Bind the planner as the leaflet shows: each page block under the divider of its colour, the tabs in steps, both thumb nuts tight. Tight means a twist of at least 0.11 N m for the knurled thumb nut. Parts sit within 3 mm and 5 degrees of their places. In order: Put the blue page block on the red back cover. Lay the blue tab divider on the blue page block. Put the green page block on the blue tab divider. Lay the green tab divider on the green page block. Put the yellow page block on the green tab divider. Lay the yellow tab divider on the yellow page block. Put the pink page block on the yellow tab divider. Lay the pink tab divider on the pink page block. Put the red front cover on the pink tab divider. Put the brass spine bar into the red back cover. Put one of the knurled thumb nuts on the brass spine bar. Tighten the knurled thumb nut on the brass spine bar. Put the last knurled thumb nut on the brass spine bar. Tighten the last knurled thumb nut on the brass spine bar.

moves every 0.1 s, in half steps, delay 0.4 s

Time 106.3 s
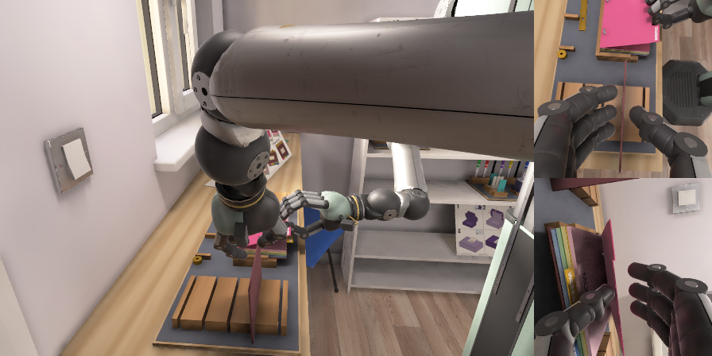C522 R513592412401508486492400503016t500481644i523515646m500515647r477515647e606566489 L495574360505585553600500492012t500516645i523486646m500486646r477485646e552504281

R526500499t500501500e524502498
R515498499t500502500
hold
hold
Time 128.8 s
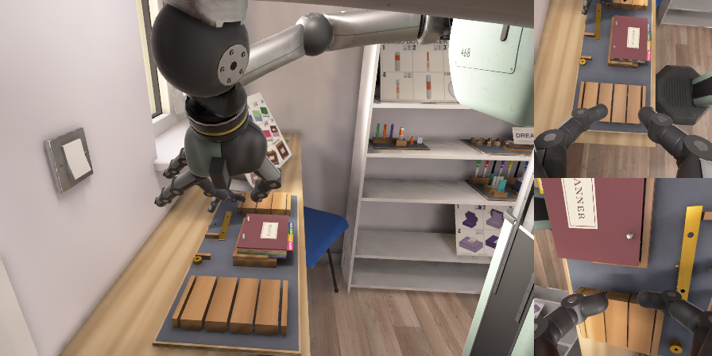C522 R495593438532595500405532500026t500477629i523602629m500521631r477599632e531494471 L490548353504582557600500493031t500525645i523398629m500476647r477397629e552492278

R506518502e498510482
R506510502e499506487
Rr500505495e498504489
Rr500506495
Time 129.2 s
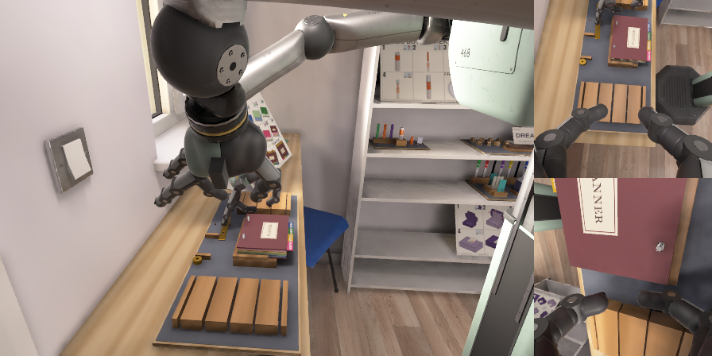C522 R498600438537593500407537500026t500477629i523602629m500521631r477599632e531497465 L490548353504582557600500493031t500525645i523398629m500476647r477397629e552492279

Ri500501499
Rr500506494
Rr500502497
R505500504r500499500
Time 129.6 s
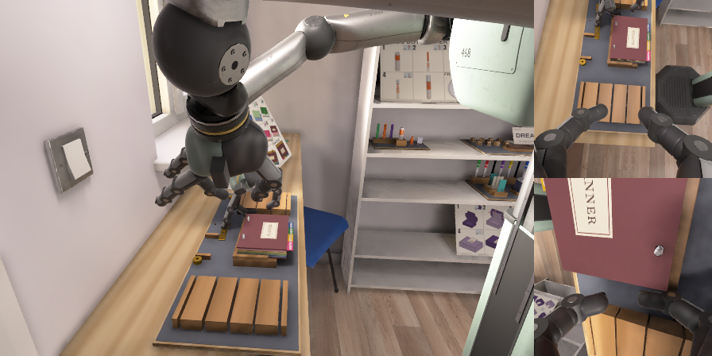C522 R498601438536593500407536501026t500477629i523602629m500521631r477600631e531496465 L490548353504582557600500493031t500525645i523398629m500476647r477397629e552492279

R504502506
R499504515499500497500r500499501
R491504524r500502498
R485504535
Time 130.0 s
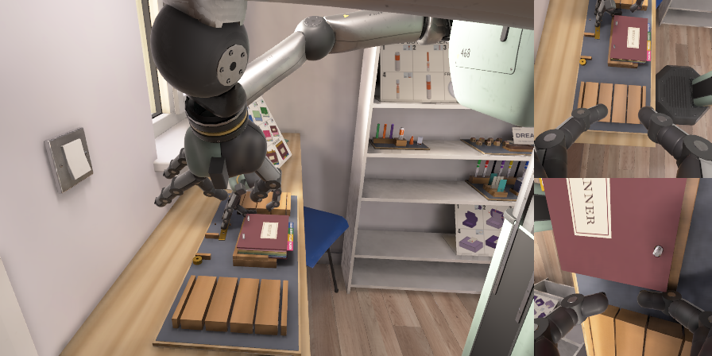C522 R498601438536593500407536500026t500477629i523603629m500521631r477604627e531496465 L490548353504582557600500493031t500525645i523398629m500476647r477397629e552492279

R485502539r500502499
R491494529i500499501r500498502
R498488516r500498502
R501472509502500501500
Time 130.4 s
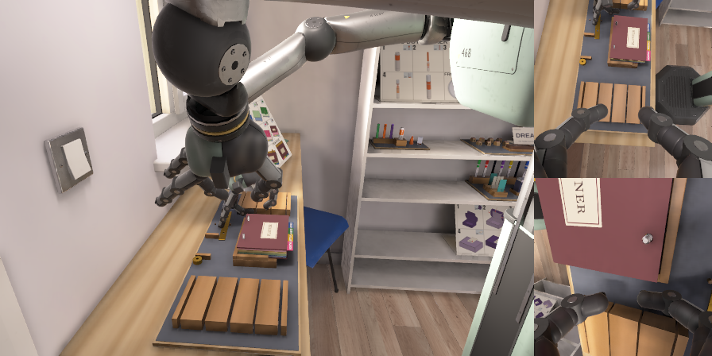C522 R495602442536593500407536500026t500477629i523604628m500521631r477603628e531498463 L490548353504582557600500493031t500525645i523398629m500476647r477397629e552492279

R497458503500500504500e495468513
R476462502501500513500e499462521
R452474501501500526500e497470525
R429488501499502536500e501484526
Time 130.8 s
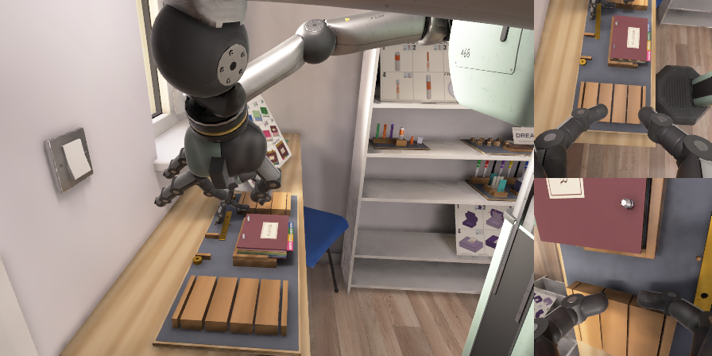C522 R492600446537593500407537500026t500477629i523601630m500521631r477602629e531497463 L490548353504582557600500493031t500525645i523398629m500476647r477397629e552492279

R415496500499502542500
R430504499499500538500
R453502500498500527500
R478500502
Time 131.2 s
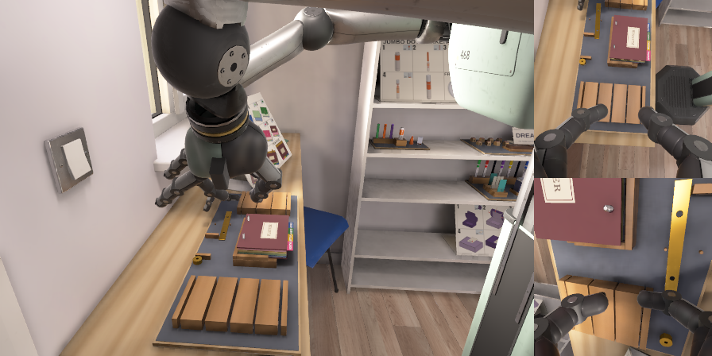C522 R481594445520598500402520500026t500477629i523602629m500521631r477602629e530489470 L490548353504582557600500493031t500525645i523398629m500476647r477397629e552492279

R496498500500500504500
hold
hold
R522496498498500493500
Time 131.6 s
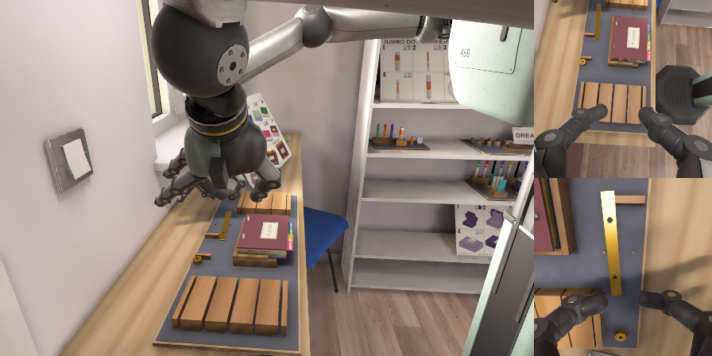C522 R469595445501600500400501500026t500477629i523602629m500521631r477602629e531489474 L490548353504582557600500493031t500525645i523398629m500476647r477397629e552492278

R545494493499500485500
R573490487499500474500
R592488481501500464500
R600490478499498461500e496502466
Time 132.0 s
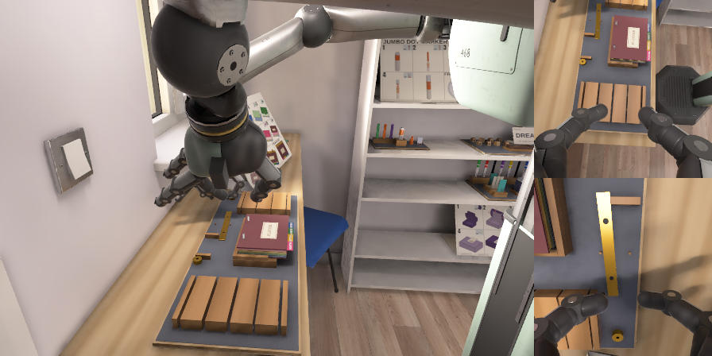C522 R471595445502600500400502500026t500477629i523602629m500521631r477602629e531489474 L490548353504582557600500493031t500525645i523398629m500476647r477397629e552492278

R594498477498498465500e496500466
R566516488501500475500e497510463
R538534495501500485500
R517538500500500494500
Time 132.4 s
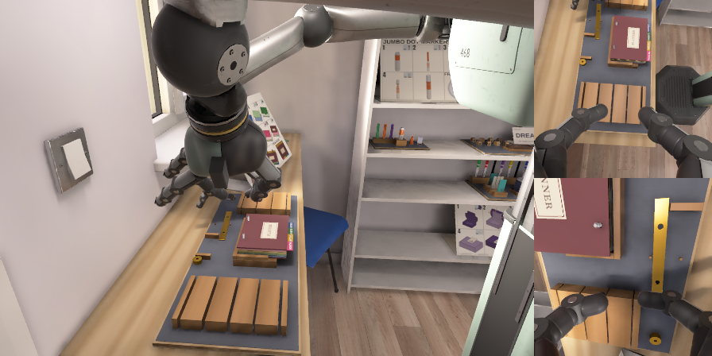C522 R489593440525597500403525500026t500477629i523602629m500521631r477602629e530488471 L490548353504582557600500493031t500525645i523398629m500476647r477397629e552492278

R506530500
R506520502
R504510501
Rr500499501
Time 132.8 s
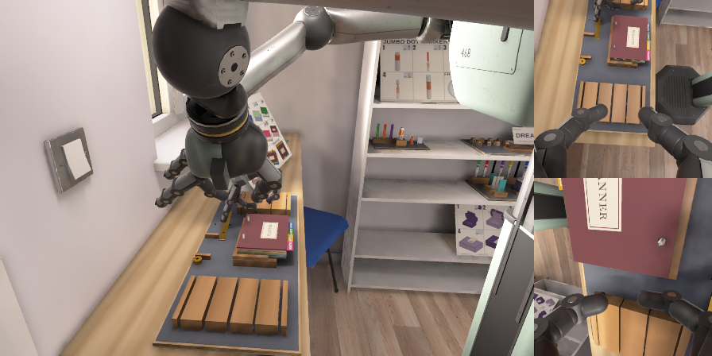C522 R498598438537593500407537500026t500477629i523602629m500521631r477602629e530492467 L490548353504582557600500493031t500525645i523398629m500476647r477397629e552492279

R506502502
R505502504499500497500
hold
hold
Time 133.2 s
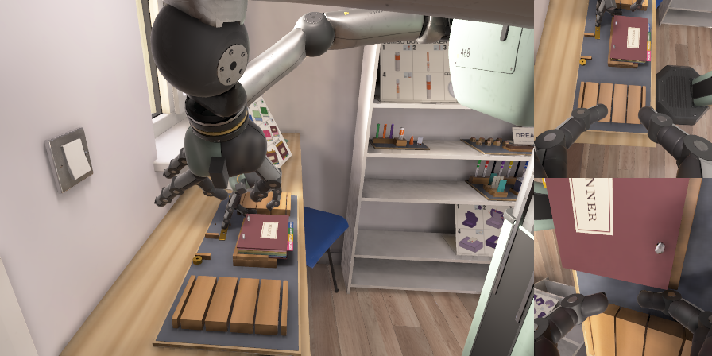C522 R498601438536593500407536500026t500477629i523602629m500521631r477602629e530494465 L490548353504582557600500493031t500525645i523398629m500476647r477397629e552492279

Rr500499501
R504502506
R500502517501498498500
R497502531501496498500
R490502539
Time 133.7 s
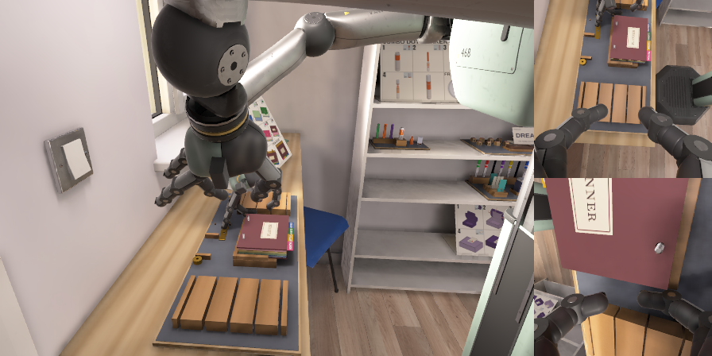C522 R498601438536593500407536500026t500477629i523603629m500521631r477602629e530494466 L490548353504582557600500493031t500525645i523398629m500476647r477397629e552492279

R485500541
R488498532r500500501
R495494519501504496500
R499478508501504498500
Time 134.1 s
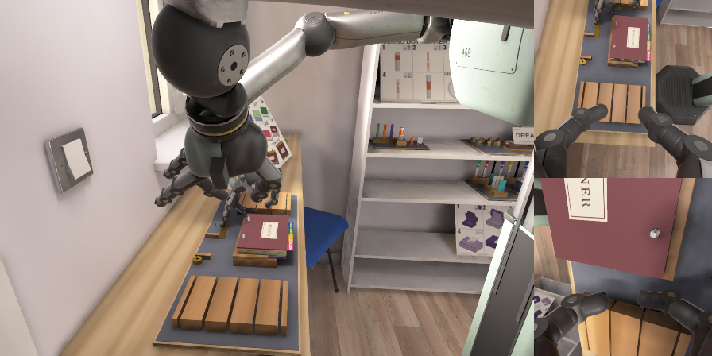C522 R495602443536593501407536498026t500477629i523603629m500521631r477602629e530494466 L490548353504582557600500493031t500525645i523398629m500476647r477397629e552492279

R497462503499502504500r500499500
R478460502499502515500r500502498
R452472503499502525500
R427488502499500536500
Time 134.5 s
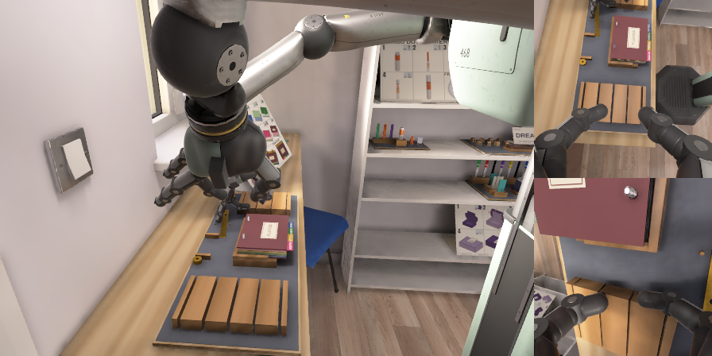C522 R492600447537593500407537499026t500477629i523603629m500521631r477601630e530495464 L490548353505582557600500493031t500525645i523398629m500476647r477397629e552492279

R415498500501500543500e501488520
R428502499501500537500r500503497e502494511
R453500500499500525500e501502509
R478500500499500515500e500504504
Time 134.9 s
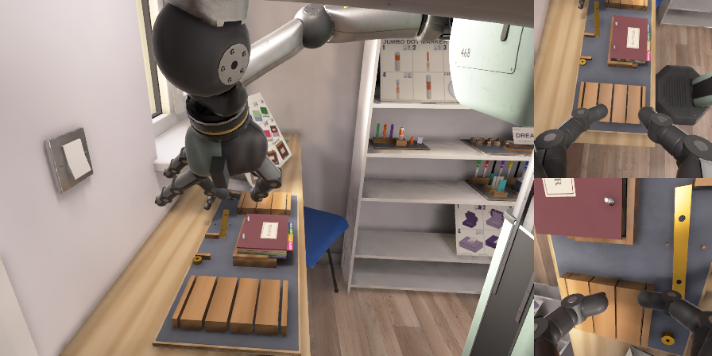C522 R482594447520598499402520500026t500477629i523603629m500521631r477600631e530489471 L490548353504582557600500493031t500525645i523398629m500476647r477397629e552492279

R496498500r500503497
hold
hold
R507510498t500502500m500498500r500502498
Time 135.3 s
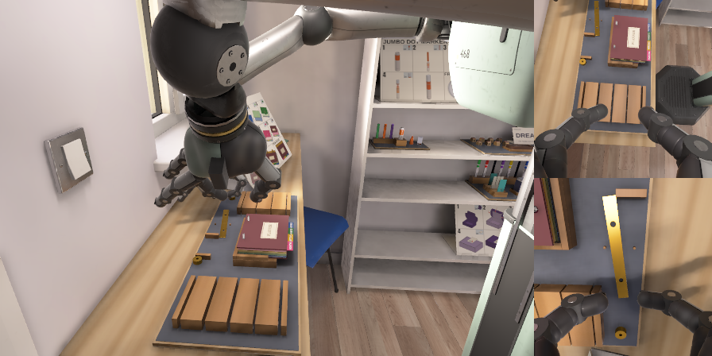C522 R469595447501600500400501500026t500477629i523603629m500521631r477600631e531488475 L490548353504582557600500493031t500525645i523398629m500476647r477397629e552492278

R509520493500496500500t500502499i500499501m500497499
R512532485500494500500t500501500i500500501m500499500
R513542481500492500500t500502499i500499501m500497499r500502498
R512544485t500501500i500500499m500500501r500504496
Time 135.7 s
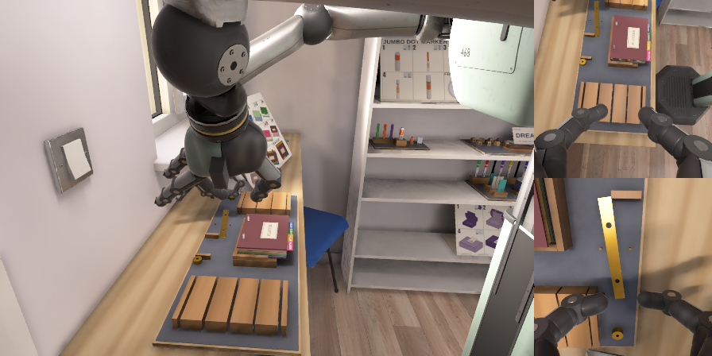C522 R469596446500600500400500500026t500477629i523603629m500521631r477600631e531488474 L490548353504582557600500493031t500525645i523398629m500476647r477397629e552492278

R509542493499496502500r500504496e501544481
R508536496i500503497m500501500r500504496
R506528502i500502498
R502516501
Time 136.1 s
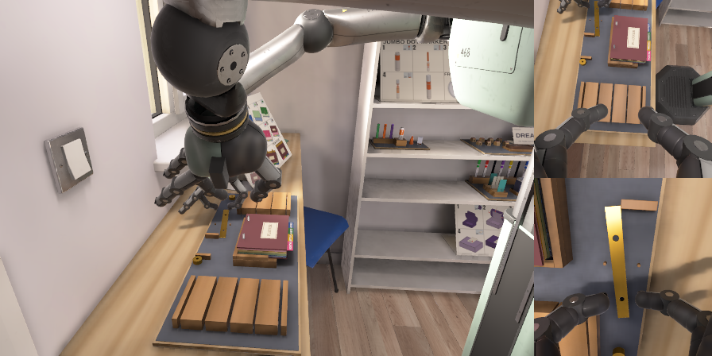C522 R471604443500600500400500495022t500479629i523601631m500518630r477599632e531494471 L490548353504582557600500493031t500525645i523398629m500476647r477397629e552492278

R504508501
R504502501500500500500
Ri500503498
Rm500501501
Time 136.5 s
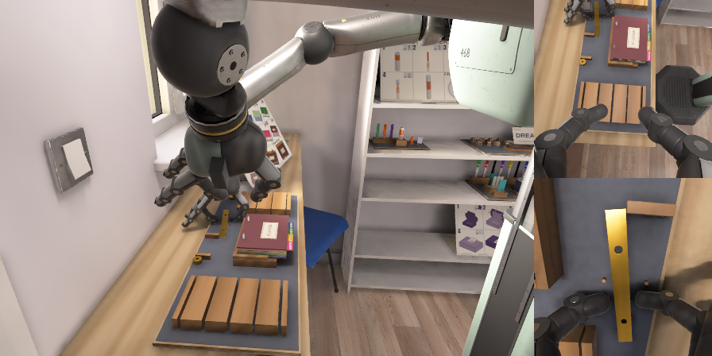C522 R472611442500600500400500494022t500479628i523599632m500519630r477600632e531500469 L490548353504582557600500493031t500525645i523398629m500476647r477397629e552492279

Ri500504496
Rt500501501m500499501r500503497
Rt500504501m500496501
R504500501
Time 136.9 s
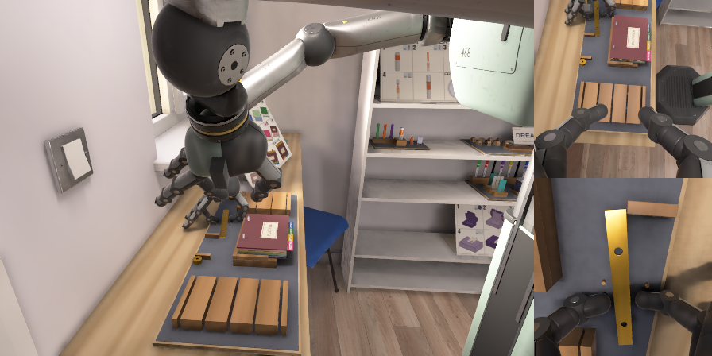C522 R472611442500600500400500494022t500479628i523600632m500519630r477599632e531500468 L490548353504582557600500493031t500525645i523398629m500476647r477397629e552492279

Rt500504500m500495500
Rt500504500m500495500
R503500503m500495500
Rt500503500m500495500
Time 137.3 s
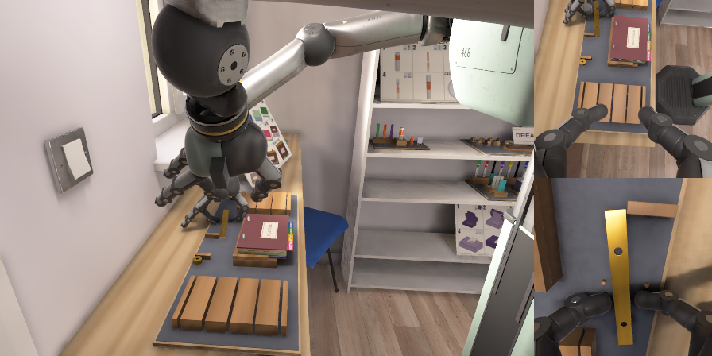C522 R472611442500600500400500494018t500481629i523602629m500517630r477599632e531500468 L490548353504582557600500493031t500525645i523398629m500476647r477397629e552492279

Rt500503500m500495500
Rt500500499i500500501m500498499
Rt500502498i500496503m500496497r500501499
R503500503i500494505r500498502
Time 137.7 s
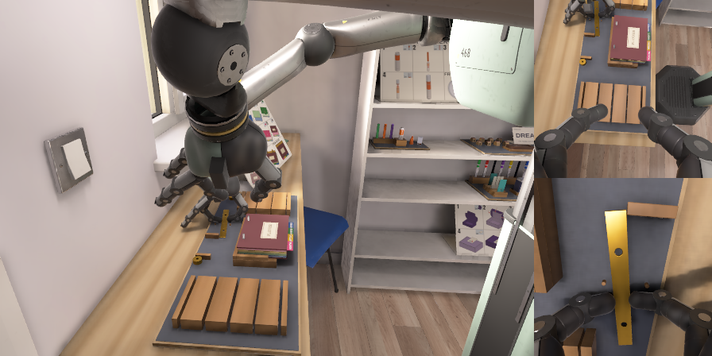C522 R472611442500600500400500494010t500484629i523602629m500512631r477599633e531500468 L490548353504582557600500493031t500525645i523398629m500476647r477397629e552492279

Rt500503499i500494505m500495498r500496503
Ri500494505r500496503
Ri500494505r500496503
Ri500493505r500495503
Ri500493504
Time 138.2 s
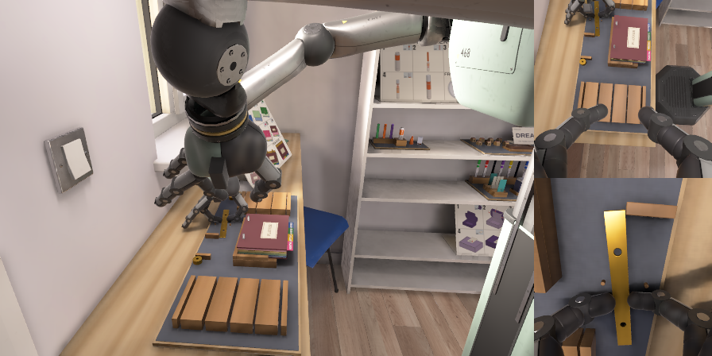C522 R472611442500600500400500494010t500484628i523598633m500512630r477596635e531500468 L490548353504582557600500493031t500525645i523398629m500476647r477397629e552492279

Ri500494504r500496502
R504498501i500494504r500495503
R504496501i500494503r500494503
R504494501i500496502r500494503
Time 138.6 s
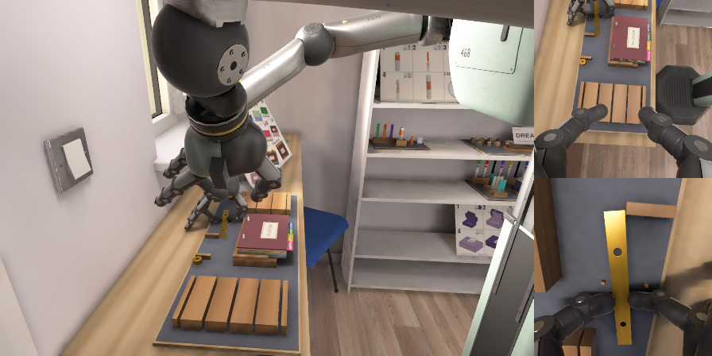C522 R472611442500600500400500494010t500484629i523590639m500512630r477590639e531500468 L490548353504582557600500493031t500525645i523398629m500476647r477397629e552492279

R504486501
R506478502t500504498i500499501m500495498
R505464504
R504454501
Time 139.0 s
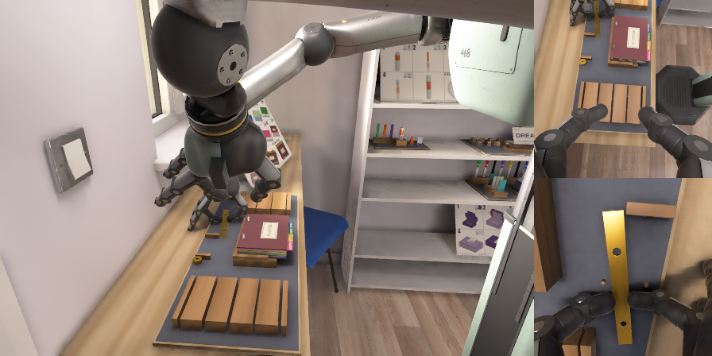C522 R472611442500600500400500494010t500484629i523583642m500511630r477584642e531499469 L490548353504582557600500493031t500525645i523398629m500476647r477397629e552492279

R504444500
R508440496
R512448485500502500500
R518462470500506500500
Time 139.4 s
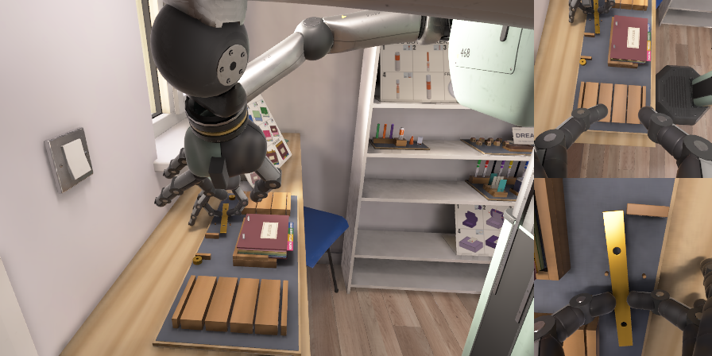C522 R472604442500600500400500494009t500484629i523583643m500511631r477583642e531495472 L490548353504582557600500493031t500525645i523398629m500476647r477397629e552492278

R526478452500508500500
R531490441500510500500e495498473
R536498432499510497500e495500462
R535498434499510497500
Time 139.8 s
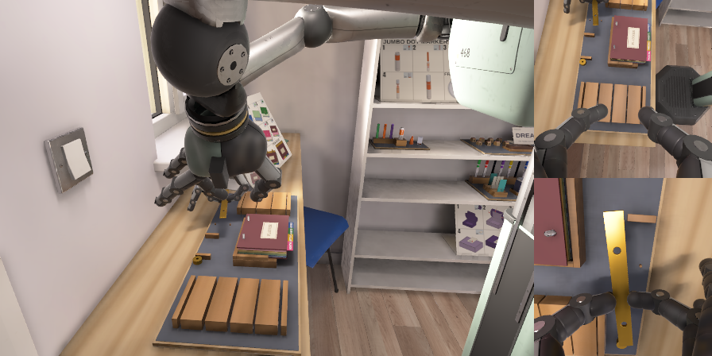C522 R474593438499600500400499496010t500484629i523583643m500512631r477583642e531488475 L490548353504582557600500493031t500525645i523398629m500476647r477397629e552492278

R532500442500510500500
R528504455500508500500
R518504468
R511502483500502500500
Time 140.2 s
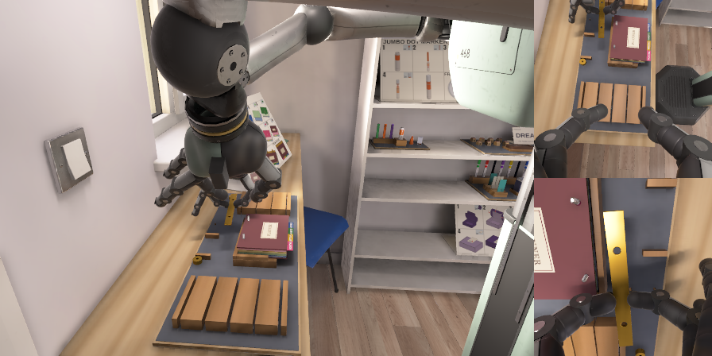C522 R480592424500600500400500503010t500484629i523583643m500512631r477583642e530488469 L490548353504582557600500493031t500525645i523398629m500476647r477397629e552492278

R507500494
hold
Ri500500499m500494496
hold
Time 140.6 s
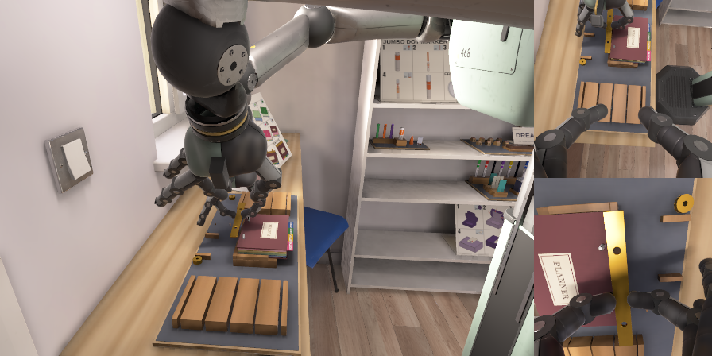C522 R484593416500600500400500507010t500484629i523583643m500512631r477583642e530489465 L490548353504582557600500493031t500525645i523398629m500476647r477397629e552492279

hold
R507500503497502501500
R513504505493502502500
R518508509491502501500
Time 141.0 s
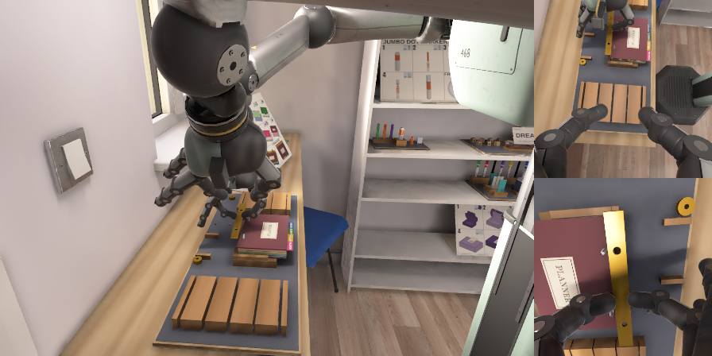C522 R484593416500600500400500508010t500484629i523582643m500512631r477583642e530489465 L490548353504582557600500493031t500525645i523398629m500476647r477397629e552492279

R522510508491502501500
R517512506493502502500
R509510504496502500500
R506508502
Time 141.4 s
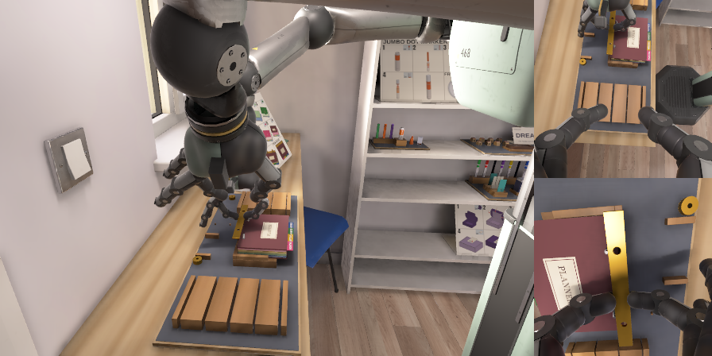C522 R486595417500600496400500509010t500484629i523582642m500512631r477583642e530490470 L490548353504582557600500493031t500525645i523398629m500476647r477397629e552492279

R504508501
R504510501
R504508501
R503506503
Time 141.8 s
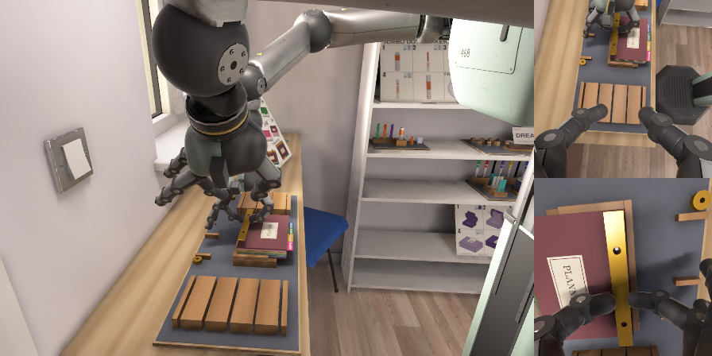C522 R488597417499600493401500510010t500484629i523582642m500512631r477583643e531492474 L490548353504582557600500493031t500525645i523398629m500476647r477397629e552492279

R501504503
hold
R504500501
hold
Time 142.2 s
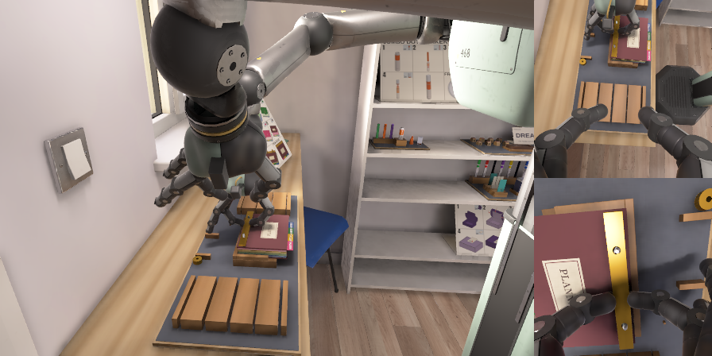C522 R488600417500600493400500510010t500484629i523582642m500512631r477583643e531494474 L490548353504582557600500493031t500525645i523398629m500476647r477397629e552492279

hold
R503498503500498500500t500503499m500495498
R501498503499494502500t500501499m500498499
R501498503499494502500t500499500m500501500
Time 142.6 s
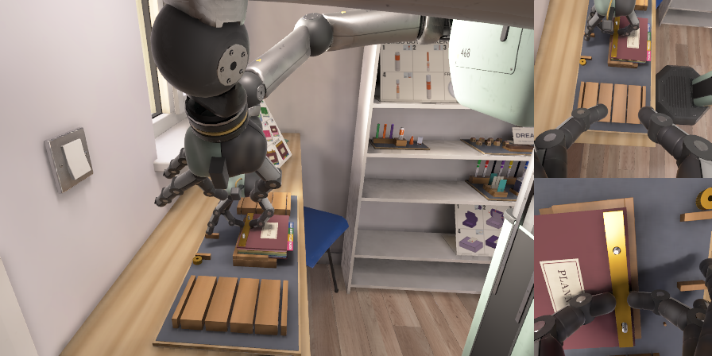C522 R488600417499600493401500510010t500484629i523582642m500512631r477583643e531494474 L490548353504582557600500493031t500525645i523398629m500476647r477397629e552492279

R504496501500494500500 L502500505
R504496501t500498500m500502500 L498508512496502500500e484492513
R502496501500498500500m500502500 L489520524491502501500e469488525
R501490503t500496500i500508496m500505500r500507496 L478536543484504503500e452478544
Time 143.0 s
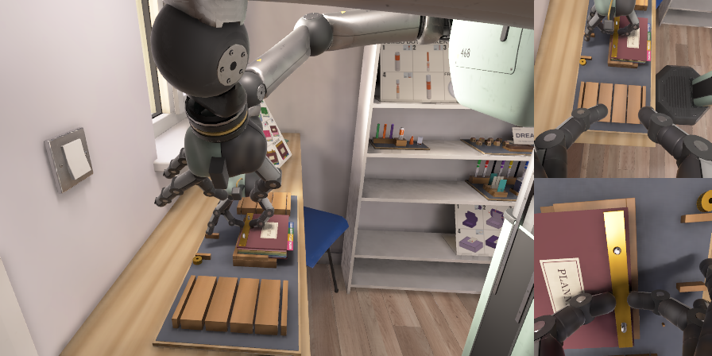C522 R488600417499600493400499507010t500484629i523582642m500512631r477583643e531494474 L490548353504582557600500493031t500525645i523398629m500476647r477397629e552492279

R502480505t500494500i500511493m500508500r500513492 L468552558477506504500e435470565
R503466514497500501500t500492500i500512492m500509500r500516490 L459564570472508507500e424482589
R507454526493500502500t500495500i500511492r500513491e505470543 L456572578470508506500e418492610
R513442545487500500500r500508494e514464571 L455576581469508508500e423494625
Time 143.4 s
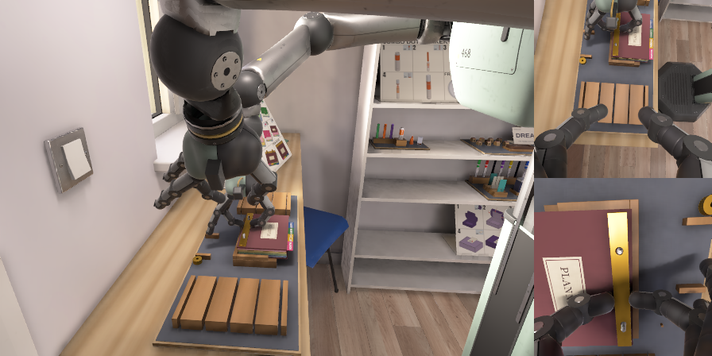C522 R488599417499600493400500505014t500482629i523584642m500514631r477584642e531493474 L487553358505585552600500491031t500525645i523398629m500476647r477397629e547489283

R516434561483500500500 L453572579469508508500e435498640
R518432577480502501500i500504497r500502498 L455574579469508508500
R519432586478502500500 L455574581469510508500
R520432589476500502500i500503498 L459572574469508508500
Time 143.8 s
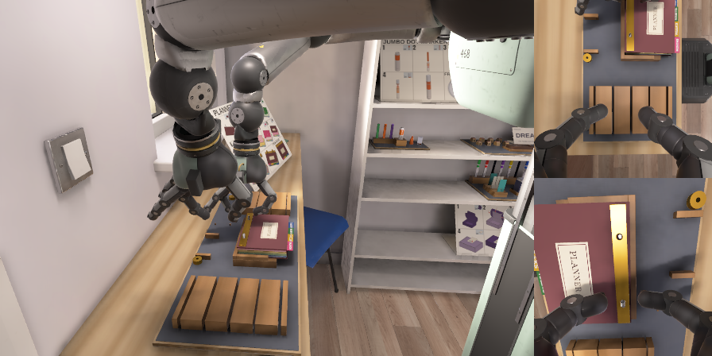C522 R489590422499599488400499505029t500476629i523597633m500523631r477600631e532487484 L477569373505595532599500484031t500525645i523398629m500476647r477397629e531486305

R519434586476500502500r500503497 L467564565474506505500
R520434584477502500500i500501499e571480589 L476546547481506506500e514528652
R520434582477502500500 L485526529488504504500
R520430582477500500500 L494510511
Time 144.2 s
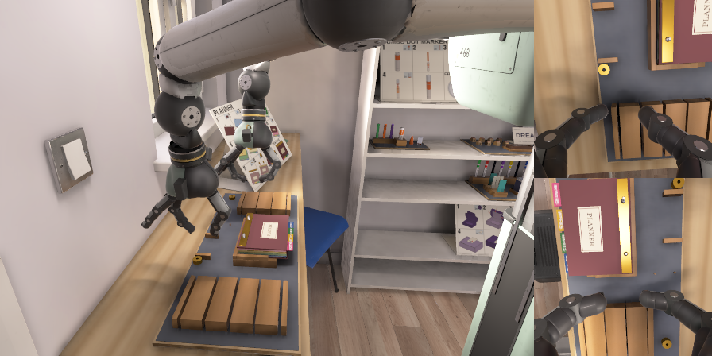C522 R493575440497596472400499506030t500475629i523601630m500523631r477600632e544482510 L466585389503599510597500478031t500525645i523398629m500476647r477397629e521490341

R519434580478500500500 L504502501499500502500
R517440575480500501500
R514446565483500500500
R512462547487500500500
